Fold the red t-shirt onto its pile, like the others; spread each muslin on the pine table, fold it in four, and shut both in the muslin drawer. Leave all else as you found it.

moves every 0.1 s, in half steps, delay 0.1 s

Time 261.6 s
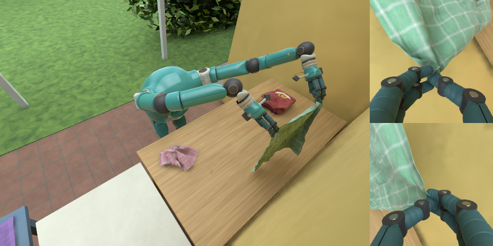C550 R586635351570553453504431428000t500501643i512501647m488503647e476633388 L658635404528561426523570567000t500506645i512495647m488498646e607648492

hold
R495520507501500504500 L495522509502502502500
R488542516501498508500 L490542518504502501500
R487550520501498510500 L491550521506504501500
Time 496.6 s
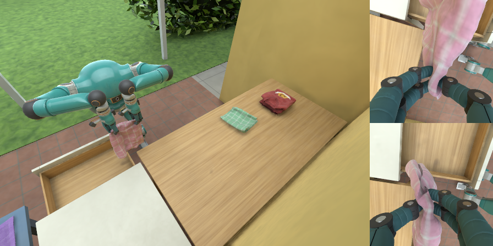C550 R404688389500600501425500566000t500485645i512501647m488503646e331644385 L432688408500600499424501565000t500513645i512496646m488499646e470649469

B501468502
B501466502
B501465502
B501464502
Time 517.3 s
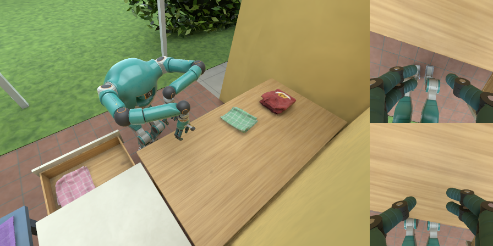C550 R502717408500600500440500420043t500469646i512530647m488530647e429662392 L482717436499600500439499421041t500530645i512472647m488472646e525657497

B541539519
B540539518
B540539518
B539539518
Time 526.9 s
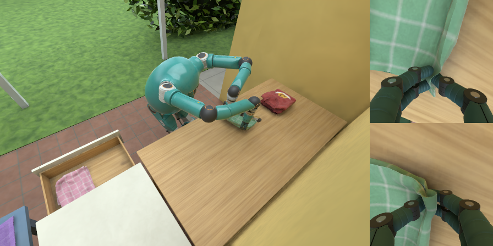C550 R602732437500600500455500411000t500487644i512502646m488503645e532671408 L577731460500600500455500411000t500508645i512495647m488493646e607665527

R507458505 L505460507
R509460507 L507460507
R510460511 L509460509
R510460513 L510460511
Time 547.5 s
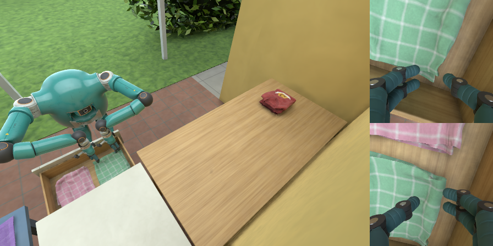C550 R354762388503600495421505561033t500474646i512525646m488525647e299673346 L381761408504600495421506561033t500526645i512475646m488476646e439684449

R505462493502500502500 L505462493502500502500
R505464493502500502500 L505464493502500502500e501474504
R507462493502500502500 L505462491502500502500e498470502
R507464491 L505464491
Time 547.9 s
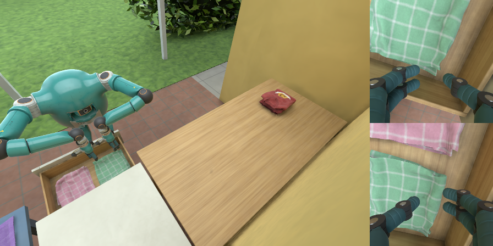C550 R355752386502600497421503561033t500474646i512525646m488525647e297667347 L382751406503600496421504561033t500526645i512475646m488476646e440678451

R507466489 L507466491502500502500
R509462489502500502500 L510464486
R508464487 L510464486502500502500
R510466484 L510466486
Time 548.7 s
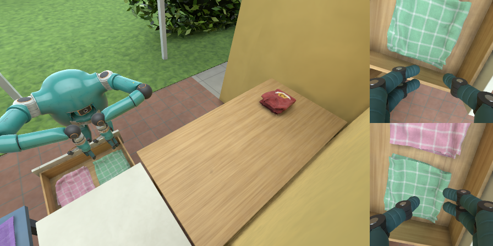C550 R360737380500600500421500561033t500474646i512525646m488525647e295660348 L387736400501600499421502561033t500526645i512475646m488476646e440670452

R509482489 L509482489
L501494496
hold
hold
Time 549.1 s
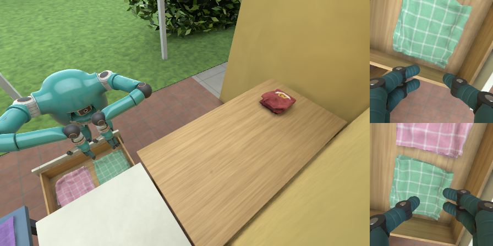C550 R361734378500600500421500561033t500474646i512525646m488525647e294659348 L388733398500600500421501561033t500526645i512475646m488476646e440668452

R475494483500494500500 L474498504500488500500t500496500i500504500m500504500
R453486468500486500500 L448494507498474498500t500488500i500512500m500511500
R442484460500484500500 L437492509498470498500t500488500m500511500
R442486462500484500500 L439494511498470500500t500498500i500501500m500501500
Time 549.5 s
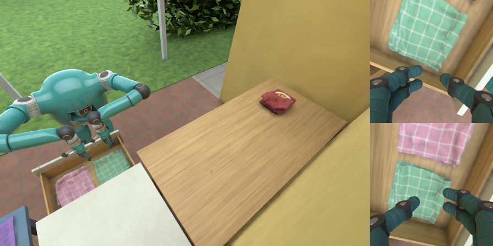C550 R355732374500600500417500556033t500474646i512525646m488525647e288659347 L381732399501600499414502551020t500518646i512482647m488482647e438668449

R444486461500484502500 L439496513498468500500t500493497i500506498m500506498
R446484461500484502500e434492503 L439498511498468500500t500499500i500501500m500501500e465482467
R446484461500484500500e432490507 L441498510498470500500t500492497i500507498m500507498
R446484461500484500500 L441498510498470500500t500487495i500510497m500510497
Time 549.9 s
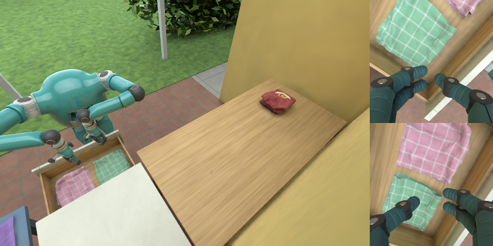C550 R343728365500600500411500545033t500474646i512525646m488525647e273658346 L368731401502600497404503530010t500513644i512486646m488486646e431665441

R446484461500484500500 L441500510498470500500t500500501i500501501m500501501
R446484461500484500500 L441500510498468500500t500501501i500500501m500500501
R446486461500484502500 L443500512496468499500t500496499i500505499m500505499
R448486461500484502500 L443502514496468499500t500504502i500498501m500498501
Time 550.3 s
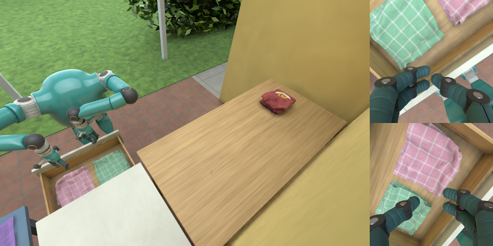C550 R333725358500600500406500535033t500474646i512525646m488525647e259658348 L357731403503600496401503510001t500508643i512490646m488490646e423663433

R448484457500484500500 L439506515496466501500
R447484455500484500500 L435508515494466501500
R447486455500484500500 L436512517494466501500
R447486455498482500500 L438514517494466501500
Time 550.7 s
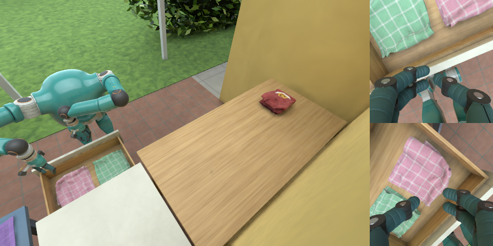C550 R320722347500600501403500522033t500474646i512525646m488525647e247658352 L342732406505600493402504482006t500512645i512489646m488489646e412661426

R450484457498482500500 L441516514494466501500
R450484459500482502500 L447518513494466501500
R452486462500484502500 L455522510494466501500
R457486466500484500500 L464526505494468501500e453502484
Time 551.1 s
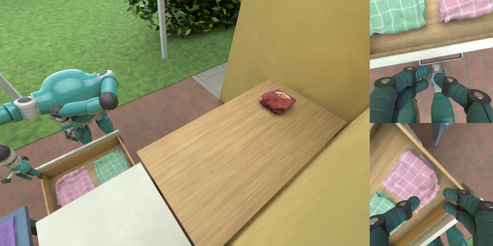C550 R310719339500600500401500511033t500474646i512525646m488525647e238659356 L331735409507599491408503461006t500512645i512489646m488489646e399661419

R461486469500486500500 L474536500494476499500
R464488473498490500500 L482548499494486499500
R466490476498490500500 L488566498496490501500
R471490480500492500500 L492570499496490501500
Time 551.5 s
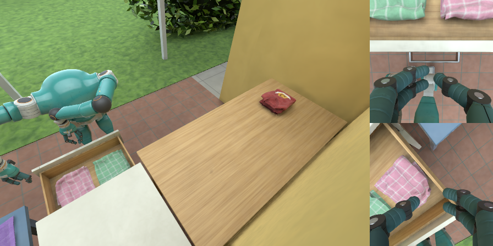C550 R301716331500600500400500500033t500474646i512525646m488525647e232659360 L324745409510599487417501444006t500512645i512489646m488489646e390664416

R484494488500494500500 L494546501
R494498497500498500500 L498516500
hold
hold
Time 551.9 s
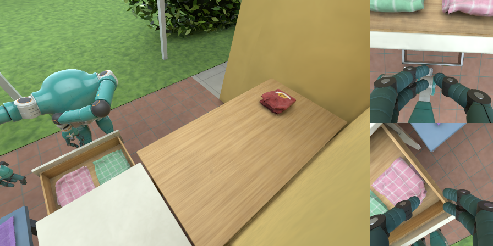C550 R298715329500600500400500496033t500474646i512525646m488525647e230659361 L323753409510599486419500441006t500512645i512489646m488489646e387670414

L503500495
L505500491498500498500
R502500500 L507500489
L507498489
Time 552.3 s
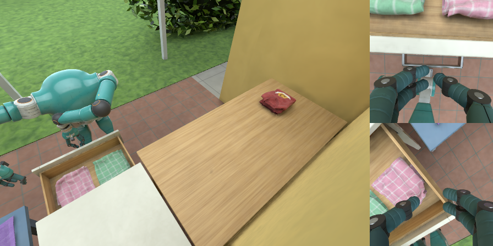C550 R298715329500600500400500496033t500474646i512525646m488525647e230659361 L324753408510598486419500441006t500512645i512489646m488489646e388670414

L509498489
L509500491498500498500
L507500491
L505500491
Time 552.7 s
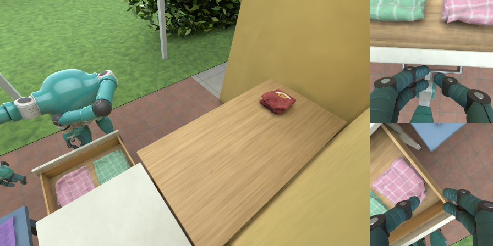C550 R298715329500600500400500496033t500474646i512525646m488525647e230659361 L326753405511598485419500441006t500512645i512489646m488489646e389670414

L505500493
hold
hold
hold
L508500487498500498500
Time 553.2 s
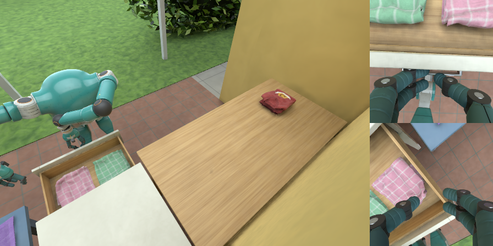C550 R298715329500600500400500496033t500474646i512525646m488525647e230659361 L326753404512598484419500441006t500512645i512489646m488489646e389670415

L516500473
L523500464496500499500
L525500462496500499500
L525500464495500497500
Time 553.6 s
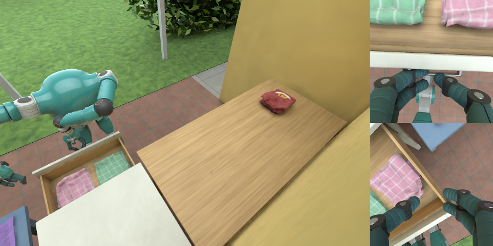C550 R298715329500600500400500496033t500474646i512525646m488525647e230659361 L330753400512598483419500441007t500512645i512488647m488489646e391669415

L523500464495500497500
L523500464495500497500
L525500464495500497500e513492504
L525498464495500497500e511490505
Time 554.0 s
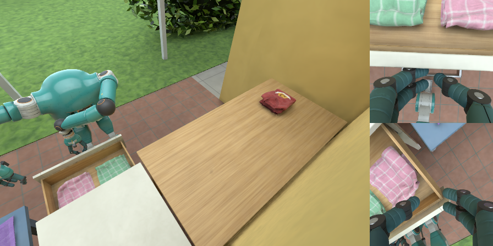C550 R298715329500600500400500496033t500474646i512525646m488525647e230659361 L334753394514597481419500441007t500512645i512488647m488489646e394669416

L523498462496500499500e511492505
L523498462494500499500e513498504
L525500464494500497500i500501500e508502503
L525500464495500497500e508500503
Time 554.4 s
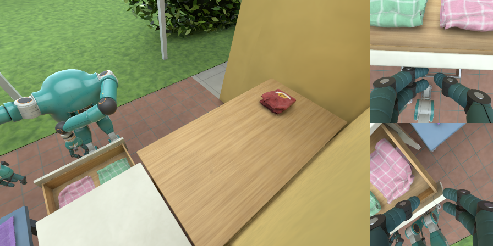C550 R298715329500600500400500496033t500474646i512525646m488525647e230660361 L339753387516596478419500441007t500512645i512488647m488489646e396668417

L523498464495500497500i500502500
L523498464
L523498464496500499500
L525498462494500497500
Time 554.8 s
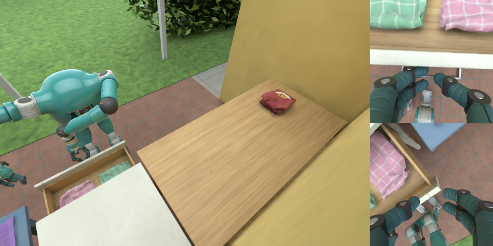C550 R298715329500600500400500496033t500474646i512525646m488525647e230659361 L344753381518596476419500441007t500512645i512488647m488489646e398668417

L525498462
L525498462495500497500i500503499
L523498464
L523498464496500499500
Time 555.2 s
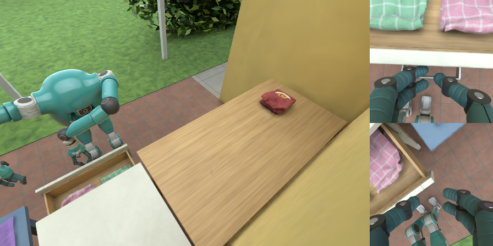C550 R298715329500600500400500496033t500474646i512525646m488525647e230659361 L348753374519595474419500441007t500512645i512488647m488489646e399669418

L523498464496500499500i500503498
L525498464
L525498464496500499500i500503498
L525498462
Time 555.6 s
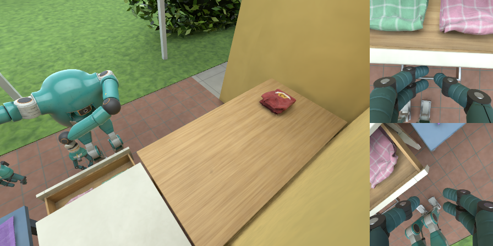C550 R298715329500600500400500496033t500474646i512525646m488525647e230659361 L353753368520594473419500441007t500512645i512488647m488489646e401670418

L523498462495500497500i500503499
L523498462
L523498464
L523498464496500499500i500504499
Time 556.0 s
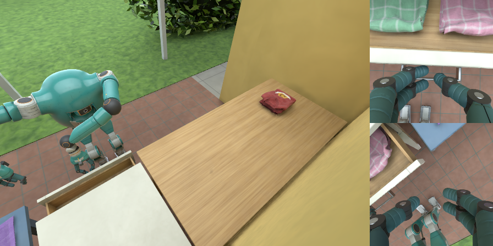C550 R298715329500600500400500496033t500474646i512525646m488525647e230659361 L358753361522593471419500441007t500512645i512488646m488489646e401671418

L523498464
L523496462496502499500
L523496462496502499500
L523498464496500499500e496496499
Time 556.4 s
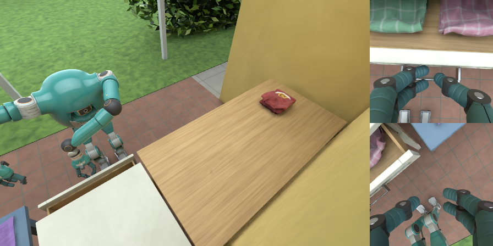C550 R298715329500600500400500496033t500474646i512525646m488525647e230659361 L362753355522593470419500441007t500512645i512489646m488489646e401672418

L525498464496500499500e498502498
L523498462496500499500e498508498
L524498466496500499500e495506497
L515498476
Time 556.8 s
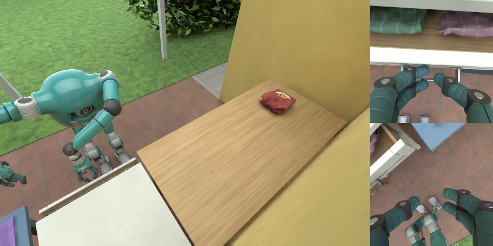C550 R298715329500600500400500496033t500474646i512525646m488525647e230660361 L367753349523592468419500441006t500512645i512489646m488489646e401673418

hold
Li500502500
hold
L501498496
L503500494i500501500
L505500491
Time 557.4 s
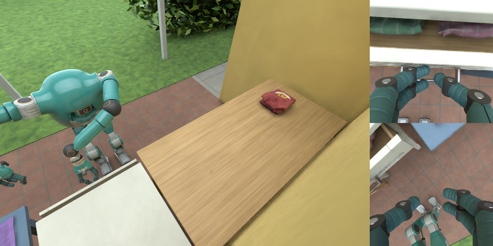C550 R298715329500600500400500496033t500474646i512525646m488525647e230659361 L368753347524591467419500441006t500512645i512490647m488489646e401673418

L507500489
L507500489
L507500489
L505500489
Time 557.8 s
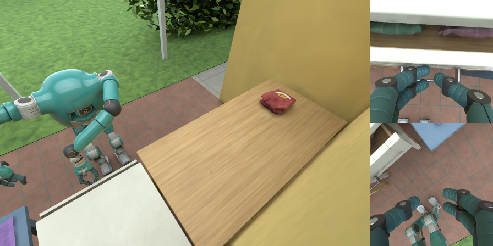C550 R298715329500600500400500496033t500474646i512525646m488525647e230659361 L369753345524591467419500441006t500512645i512490647m488489646e400673418

L507500489i500500499
L507500489
L507498489
L507498489i500500501
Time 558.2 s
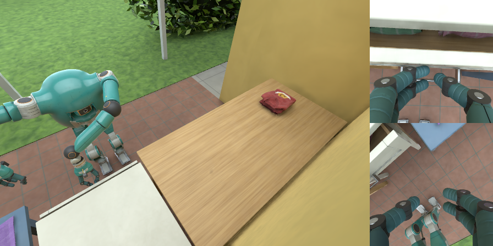C550 R298715329500600500400500496033t500474646i512525646m488525647e230659361 L370753344524592467419500441006t500512645i512489646m488489646e400674418

L507498489
L507498489
L507500491500500498500
L507500491
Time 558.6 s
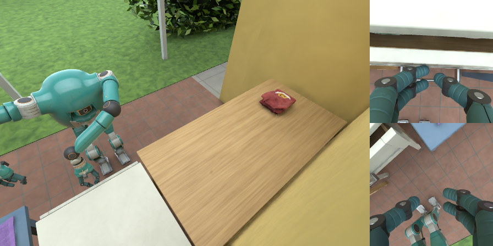C550 R298715329500600500400500496033t500474646i512525646m488525647e230659361 L371753342524591467419500441006t500512645i512489647m488489646e400674417

L509500489
L509500489
L507500489
L507500489i500499500
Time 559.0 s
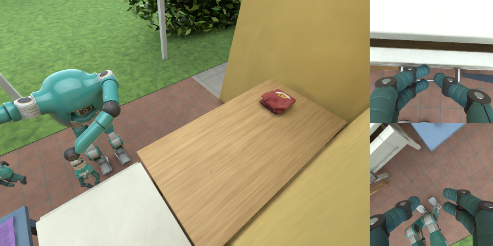C550 R298715329500600500400500496033t500474646i512525646m488525647e230659361 L372753341524591468419500441006t500512645i512489647m488489646e399675417

L507500489
L507500491
L507498491
L509498489
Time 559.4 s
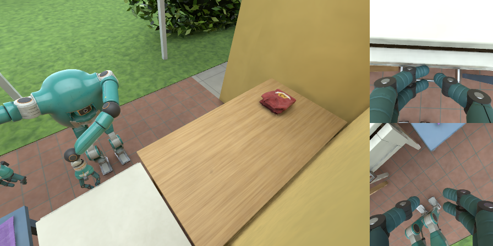C550 R298715329500600500400500496033t500474646i512525646m488525647e230659361 L373753340524591467419500441007t500512645i512489647m488489646e399675417

L509498489
L507500491
L503502494
L503500494
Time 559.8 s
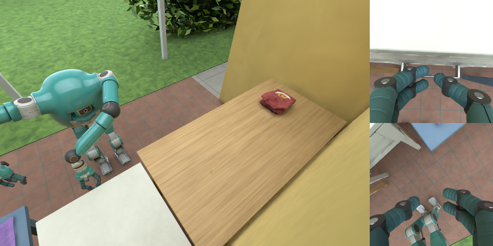C550 R298715329500600500400500496033t500474646i512525646m488525647e230659361 L375753338524591467419500441007t500512645i512489647m488489646e399676417

L503500494
L503500494
L503500494
L503500495
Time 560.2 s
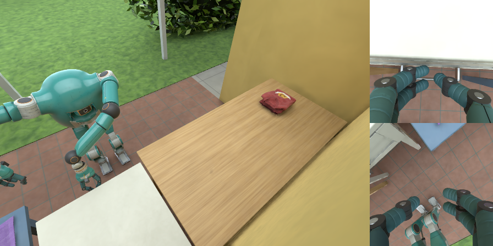C550 R298715329500600500400500496033t500474646i512525646m488525647e230659361 L376753336524591467419500441007t500512645i512489647m488489646e398677416

L505500495
L505500493
L507498491
L509498489
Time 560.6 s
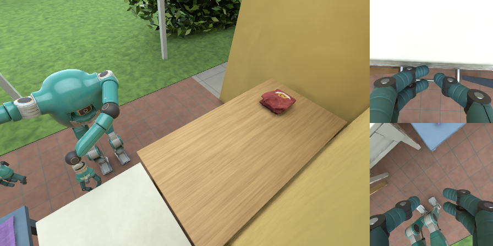C550 R298714329500600500400500496033t500474646i512525646m488525647e230659361 L376753336524591468419500441007t500512645i512488647m488489646e397677416

Li500501500
L502500500500500500500
hold
hold
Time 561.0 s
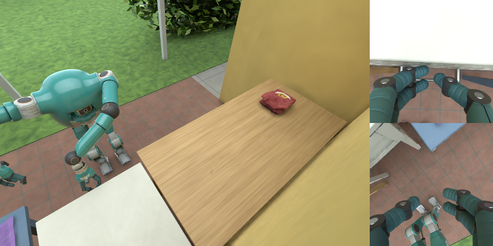C550 R298715329500600500400500496033t500474646i512525646m488525647e230659361 L376753336524592468420500441007t500512645i512488647m488489646e397677416

hold
L502500498498500498500
hold
Rt500495500i500505500m500505500 L501498504t500505500i500495500m500495500
R500500502t500487500i500513500m500513500 L493494521500502500500t500514500i500485500m500486500
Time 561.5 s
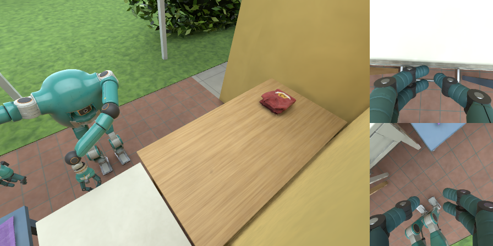C550 R298715329500600500400500496033t500474646i512525646m488525647e230659361 L376753336524591468420500441007t500512645i512488647m488489646e397677416

R501500506t500479500i500521500m500521500 L485490536502504500500t500521500i500478500m500479500
R501500508t500475500i500525500m500525500 L482488545502506500500t500525500i500474500m500474500
R501500506t500476500i500527500m500527500 L484488543504504501500t500526500i500474500m500473500
R501500506t500473499i500525500m500527499 L487488540504504501500t500527500i500473500m500472500
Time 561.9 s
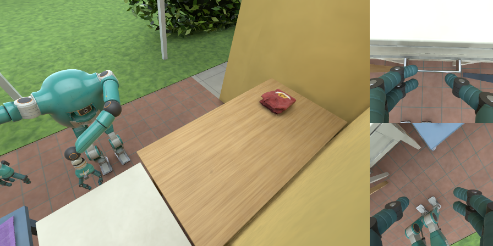C550 R298715330500600500400500496073t500454646i512544647m488544647e230659361 L373751342524591467418501443047t500533646i512468647m488469647e401673418

R501500506500498500500t500480500i500520500m500516500 L489486538504506501500t500525500i500474500m500472500
R503500506t500489500i500513499m500512499 L493484535506508499500t500524500i500475499m500477500
R503500508500498500500t500494499 L493484535506510501500i500483499m500486500
R503500508500496500500t500498500 L495486537506510501500m500491499
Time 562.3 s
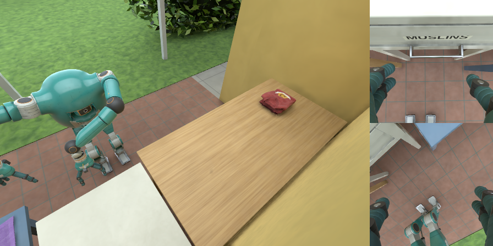C550 R298715331500600500400500496125t500428646i512571647m488569647e230659361 L371749350522592469416501446106t500561646i512439648m488438648e405669420

R503500506t500499499 L497486539506510501500t500505499
R503500506500498500500 L501484538506510501500t500502499
R503500508500498500500 L501482538506510501500
R503500508500498500500t500499500 L503482538506510501500
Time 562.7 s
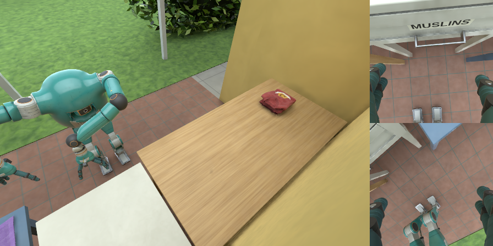C550 R299715332500600500400500494126t500425646i512574646m488574646e230659361 L370745358519594471412503452126t500575646i512426646m488426647e410666424

R501500506500496500500 L506484540506508499500
R503500506 L506484540506508499500
R503500508500498500500 L508482539506510501500
R503500508500498500500 L511482539506510501500e523478523
